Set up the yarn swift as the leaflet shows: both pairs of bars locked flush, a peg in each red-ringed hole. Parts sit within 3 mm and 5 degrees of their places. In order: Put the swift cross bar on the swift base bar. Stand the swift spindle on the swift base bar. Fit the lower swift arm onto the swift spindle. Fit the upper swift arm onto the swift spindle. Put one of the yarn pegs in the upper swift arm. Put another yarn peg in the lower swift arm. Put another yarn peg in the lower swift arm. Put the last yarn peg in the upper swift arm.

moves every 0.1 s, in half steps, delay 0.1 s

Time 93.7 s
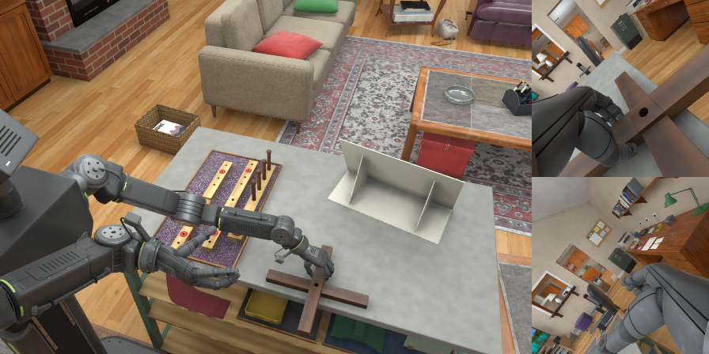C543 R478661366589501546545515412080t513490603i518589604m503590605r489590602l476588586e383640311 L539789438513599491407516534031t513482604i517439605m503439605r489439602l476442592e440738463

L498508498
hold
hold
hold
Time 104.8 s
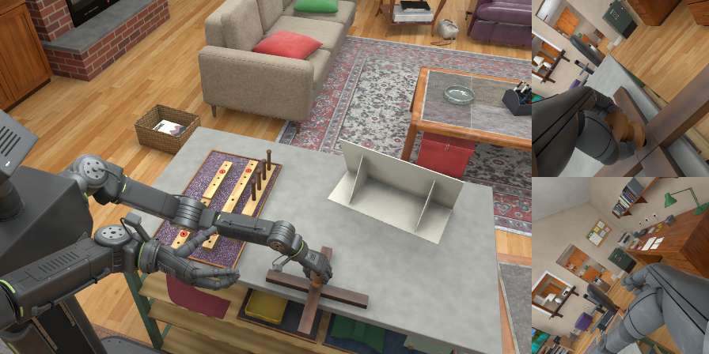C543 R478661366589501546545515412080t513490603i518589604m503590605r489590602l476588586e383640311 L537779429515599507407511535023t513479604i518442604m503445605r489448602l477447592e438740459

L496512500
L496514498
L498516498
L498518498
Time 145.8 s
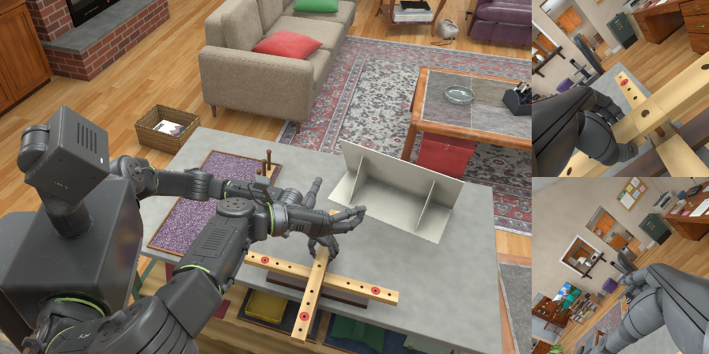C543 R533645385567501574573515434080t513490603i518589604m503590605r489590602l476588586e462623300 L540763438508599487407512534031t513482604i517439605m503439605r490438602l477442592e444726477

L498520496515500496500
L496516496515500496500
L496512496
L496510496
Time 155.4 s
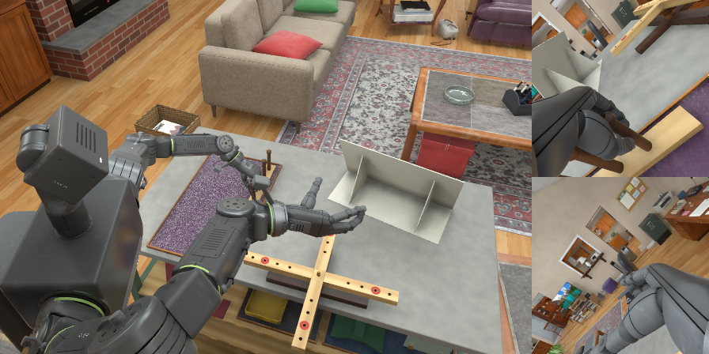C543 R533645385567501574573515434080t513490603i518589604m503590605r489590602l476588586e462623300 L486775525512599496407513534010t512474605i517449606m504454605r490458602l476456592e400709499

Lt500495499i500504499m500501500
Lt500496499
hold
hold
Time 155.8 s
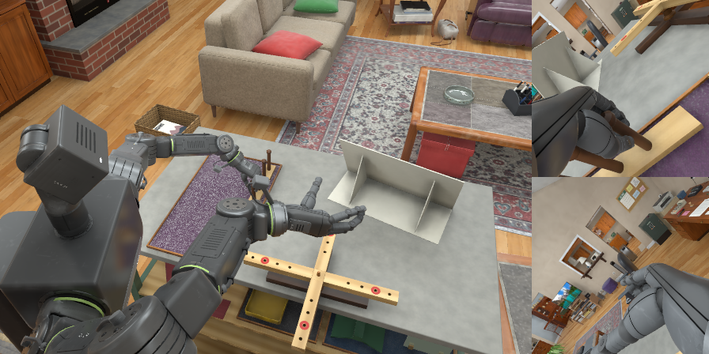C543 R533645385567501574573515434080t513490603i518589604m503590605r489590602l476588586e462623300 L486775525512599496407513534008t512473605i518450606m503454605r490458602l476456592e400709499

hold
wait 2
L494498495
hold
hold
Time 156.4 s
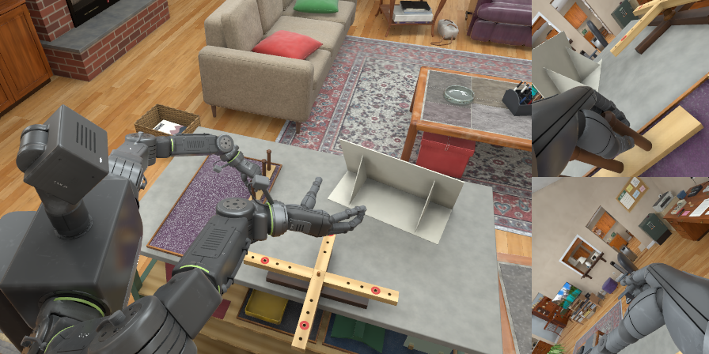C543 R533645385567501574573515434080t513490603i518589604m503590605r489590602l476588586e462623300 L486775525512599496407513534008t512473605i518450606m503454605r490458602l476456592e400709499

hold
L496480496
L497460494500500498500
L496434483505502494500
L494420463509504491500
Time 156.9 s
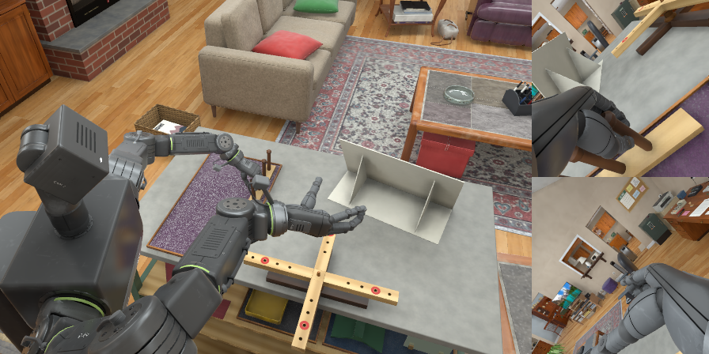C543 R533645386567501574573515434080t513490603i518589604m503590605r489590602l476588586e462623300 L486771524513599496407513534008t512473605i518450606m503454605r490458602l476456592e397706500

L494422429518508484500
L494436397523510476500
L496450373523514472500e434514475
L499458363519514472500e445534466
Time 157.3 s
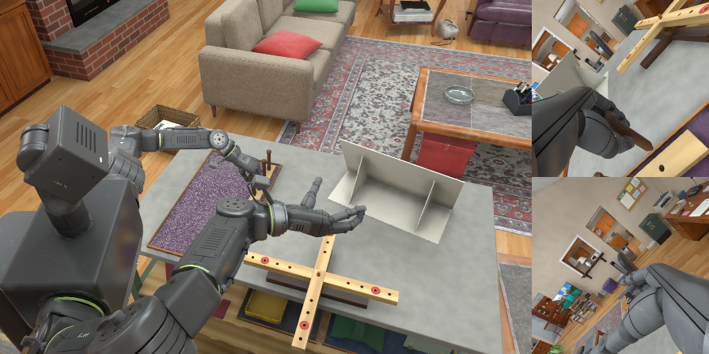C543 R532645385567501574573515434080t513490603i518589604m503590605r489590602l476588586e462623300 L486759513522597506410518539008t512473605i518450606m503454605r490458602l476456592e385703498

L505464362513516475500e464546464
L510470360506516479500e481538474
L514472361502516482500
L516474361498516486500
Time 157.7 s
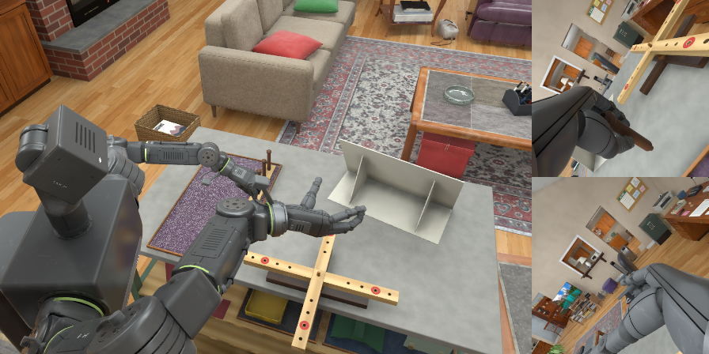C543 R532644385567501574573515434080t513490603i518589604m503590605r489590602l476588586e462623300 L487753493535593511416526548008t512473605i518450606m503454605r490458602l476456592e379709493

L518476361495518489500
L522478362493518493500
L526480362492518495500e559524509
L530482362492518499500
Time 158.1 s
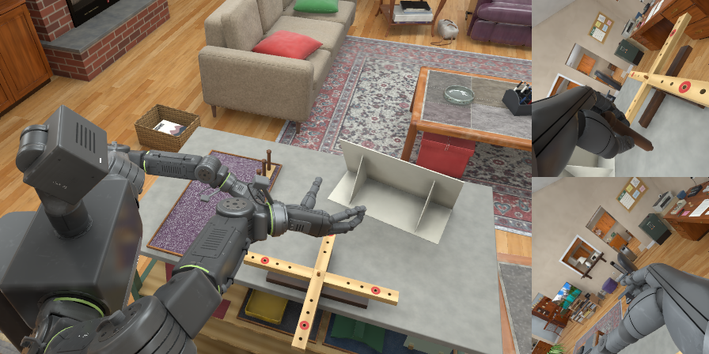C543 R532645385567501574573515434080t513490603i518589604m503590605r489590602l476588586e462623300 L491749470542590507423532555008t512473605i518450606m503454605r490458602l476456592e382713492

L534484363492518499500t502496499i500504499
L535488365492518501500
L539490366492518503500e601560475
L543492366491518505500e609566462
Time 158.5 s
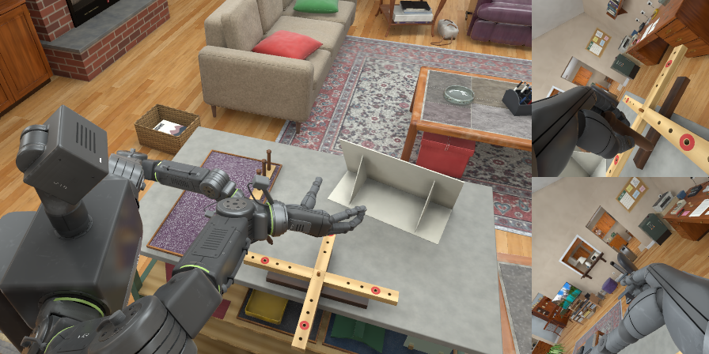C543 R533645385567501574573515434080t513490603i518589604m503590605r489590602l476588586e462623300 L497746447543590499428535561008t513473605i518450606m504454605r490458602l476456592e394721491

L547494366491518507500
L551496367493518511500
L555500369494516517500
L559500370496516522500
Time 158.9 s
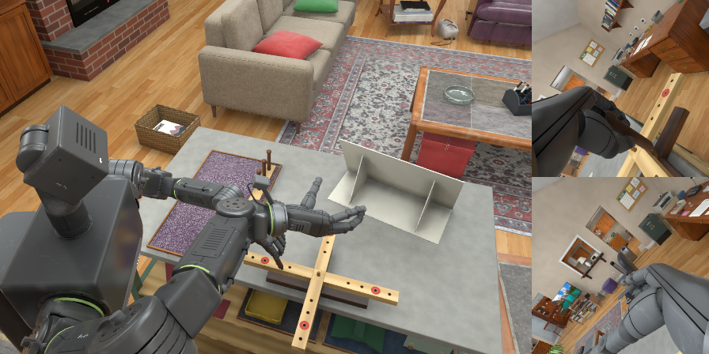C543 R533645385567501574573515434080t513490603i518589604m503590605r489590602l476588586e462623301 L505745425538592491433535566008t513473605i518450606m504454605r490458602l476456592e413732483

L563502370497516528500
L564506374500516532500
L559514384504516535500
L551524401506514533500e617472427
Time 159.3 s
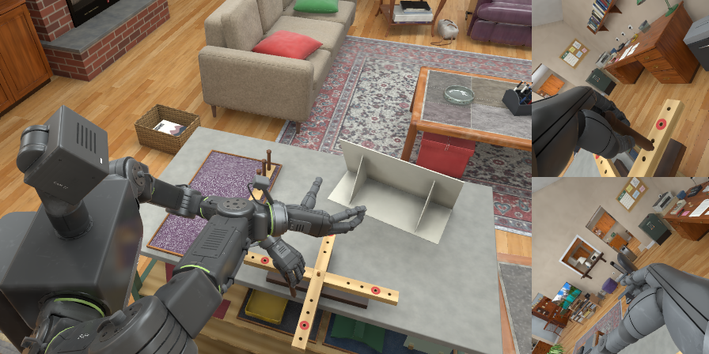C543 R533645385567501574573515434080t513490603i518589604m503590605r489590602l476588586e462623301 L516746403522596486434525571008t513473605i518450606m504454605r490458602l476456592e437737468

L534534431507510523500e578474452
L518538462505504513500
L506528485
L499514494
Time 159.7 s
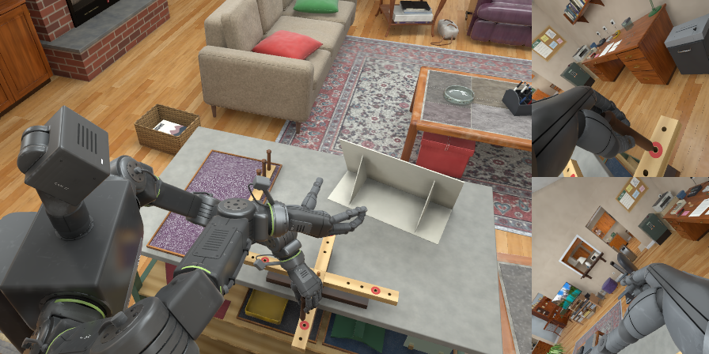C543 R533645385567501574573515434080t513490603i518589604m503590605r489590602l476588586e462623301 L523752390505599489436512576008t513473605i518450606m504454605r490457602l476456592e451735457

hold
hold
hold
hold
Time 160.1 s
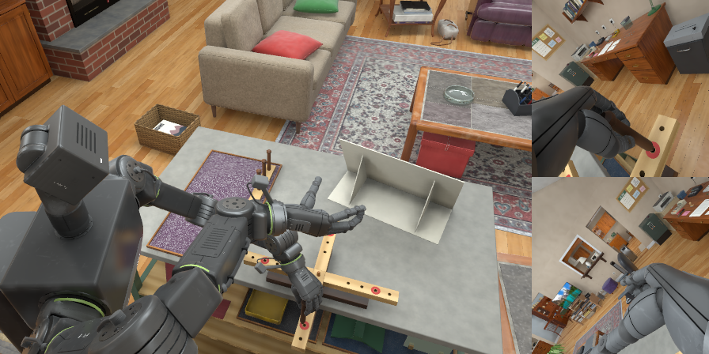C543 R532644386567501574573515434080t513490603i518589604m503590605r489590602l476588586e462623301 L523753390506599489436512575008t513473605i518450606m504454605r490457602l476456592e451735457

hold
hold
L498502500
hold
hold
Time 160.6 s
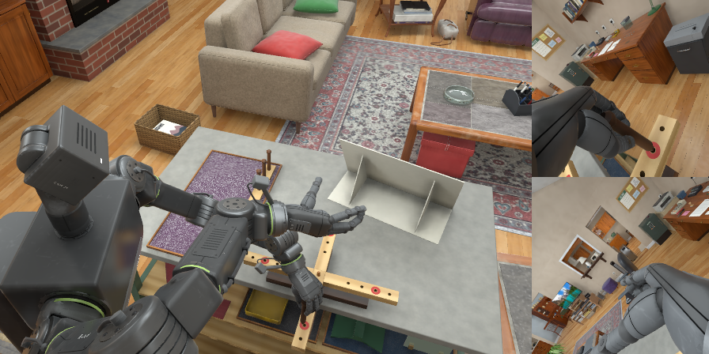C543 R532645385567501574573515434080t513490603i518589604m503590605r489590602l476588586e462623301 L523753390506599489436512576008t513473605i518450606m504454605r490457602l476456592e451735457

hold
L500504496
L504506496502500498500
L502510496
L500510496
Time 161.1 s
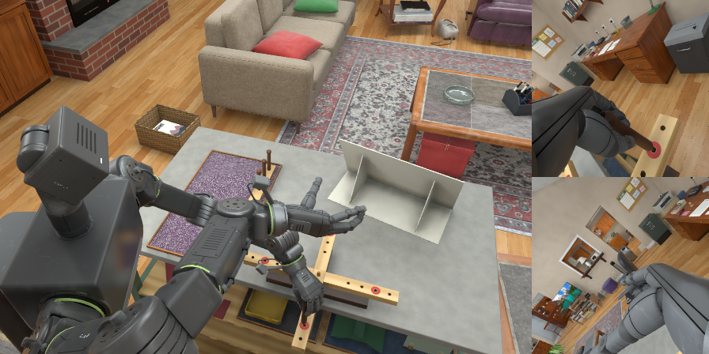C543 R533645385567501574573515434080t513490603i518589604m503590605r489590602l476588586e462623301 L524754390506599489436512576008t513473605i518450606m504454605r490457602l476456592e451735457

L498510498
L498510498
L498510498
L496510498
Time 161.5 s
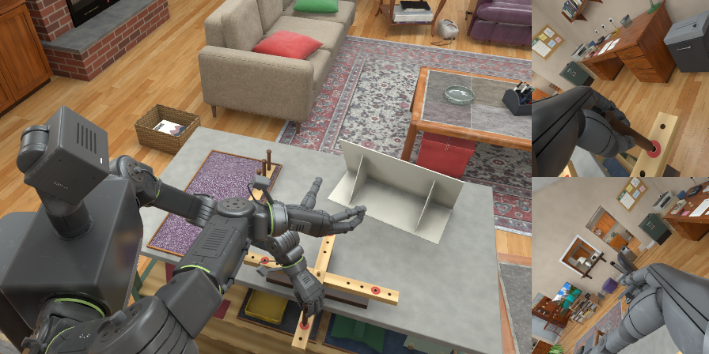C543 R533645385567501574573515434080t513490603i518589604m503590605r489590602l476588586e462623301 L524755390506599489436512576008t513473605i518450606m504454605r490457602l476456592e451735457

L496510498
L496512498
L498512498
L498514498
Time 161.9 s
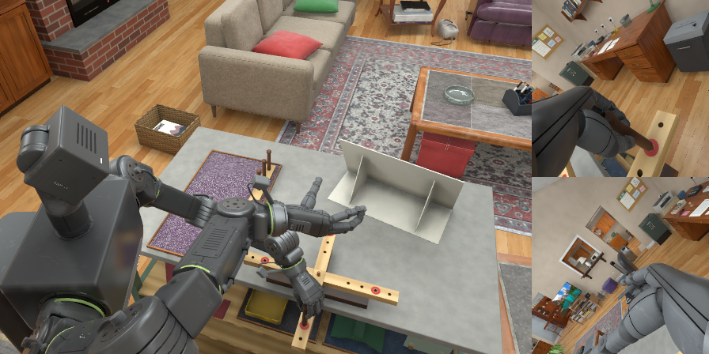C543 R533645385567501574573515434080t513490603i518589604m503590605r489590602l476588586e462623301 L524757390506599489436512576008t513473605i518450606m504454605r490457602l476456592e451735457

L498512498
L496512498
hold
hold
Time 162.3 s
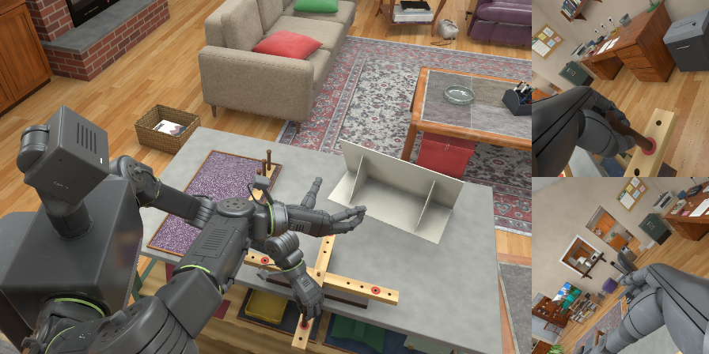C543 R533645385567501574573515434080t513490603i518589604m503590605r489590602l476588586e462623301 L524759390506599489436512576008t513473605i518450606m504454605r490457602l476456592e450736456

hold
Lt500497499i500503499
Lt500499500i500501500
Lt500501500i500499500m500499500l500499500
Lt500501500i500499500m500498500r500498500l500498500
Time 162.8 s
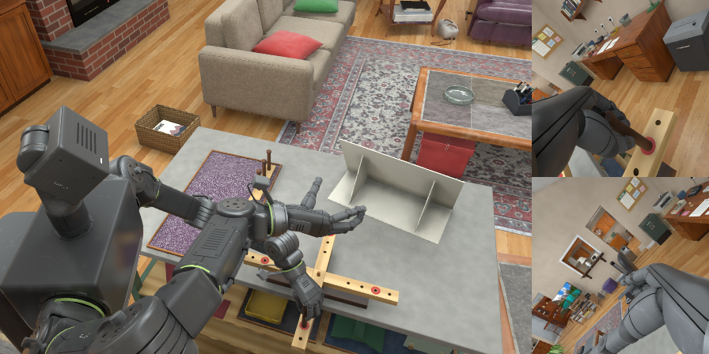C543 R533645385567501574573515434080t513490603i518589604m503590605r489590602l476588586e462623301 L524759390506599489436512576009t513474605i518449606m504454605r490457602l476456592e450736456

Lt500502500i500498500m500497500r500497500l500497500
Lt500503500i500497500m500497500r500497500l500497500
Lt500505500i500494500m500493500r500493500l500494500
Lt500509500i500490500m500487501r500487500l501488500
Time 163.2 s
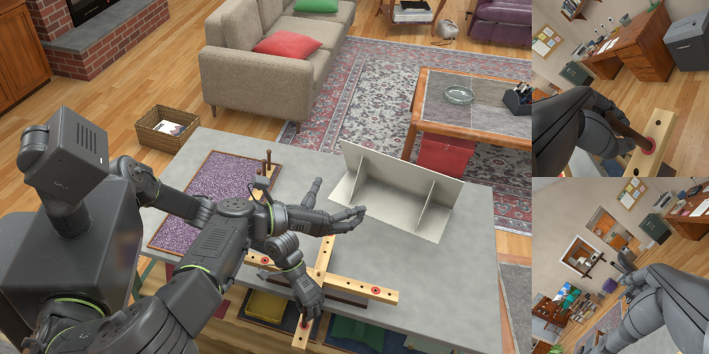C543 R533645385567501574573515434080t513490603i518589604m503590605r489590602l476588586e462623301 L524759390506599489436512576015t513476605i518446606m503451605r490454602l476452592e450736456

Lt500507500l499486500
Li499496499m500493500r500490500l500489500
Lt500501500r500493500l500494500
hold
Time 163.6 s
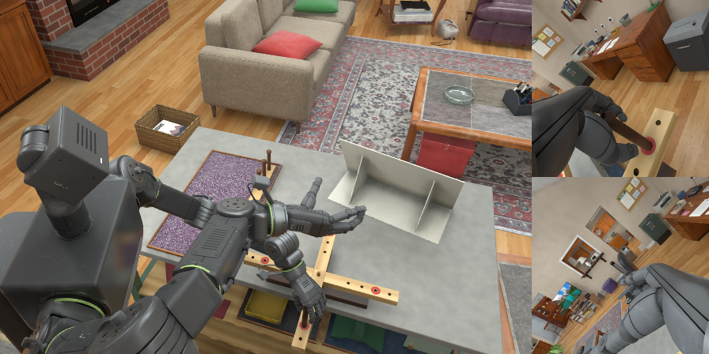C543 R533645385567501574573515434080t513490603i518589604m503590605r489590602l476588586e462623301 L524759390506599489436512576032t513483605i518438606m503439605r490442602l476438592e450736456

Lm500499500
hold
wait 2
L498480498
L498456500
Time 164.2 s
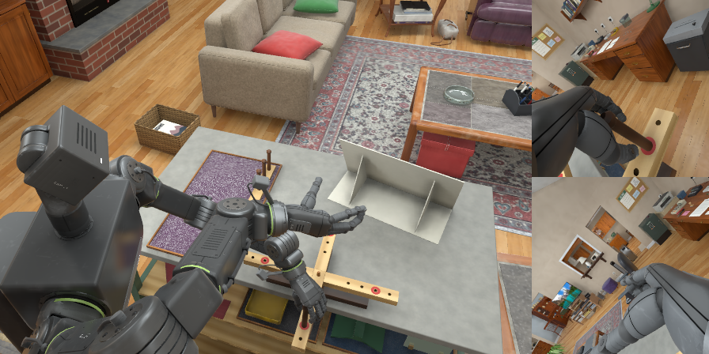C543 R533645385567501574573515434080t513490603i518589604m503590605r489590602l476588586e462623301 L524759390506599489436512576033t513484605i517438605m503438605r489437602l477436592e450736456

L498422502e532466520
L497404506498498498500e542446541
L495410524497492492500e527442561
L493434545496484485500e494462568
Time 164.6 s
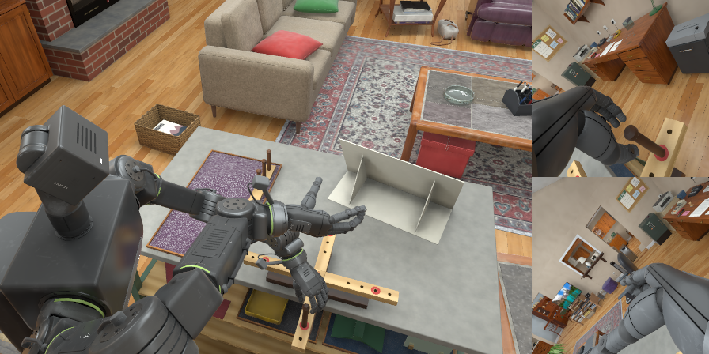C543 R533645385567501574573515434080t513490603i518589604m503590605r489590602l476588586e462623301 L524744391508599489435514574033t513484605i517438605m503438605r489437602l477436592e455729462

L490466569492476479500
L488490585493470475500
L487506597493466475500
L486512603495462475500
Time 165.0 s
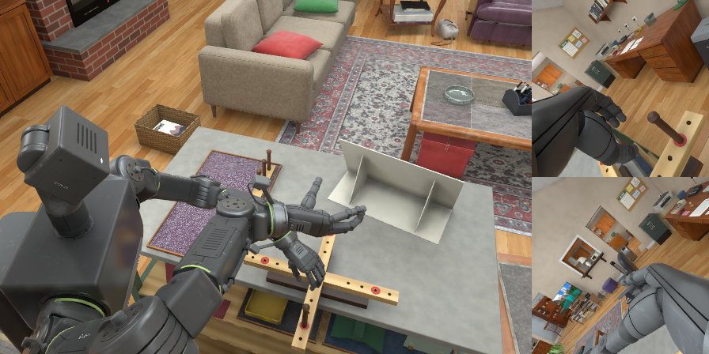C543 R532645386567501574573515434080t513490603i518589604m503590605r489590602l476588586e462623301 L523739403522597487427525564033t513484605i517438605m503438605r489437602l477436592e449728471

L486514609494460479500
L485516613496458481500
L483516619498458486500
L480516623497456490500
